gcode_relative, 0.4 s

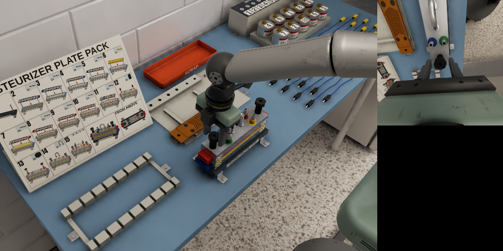R 476 318 1011, 0 -1 -100, -100 3 0, 44. Base. Camera 95 825 1724, 47 -50 -73, -70 -71 4

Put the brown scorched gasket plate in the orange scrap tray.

G91 G1 X44.4 Y-33.7 Z30.3 A0.1 B-0.1 C0.3 S73.8
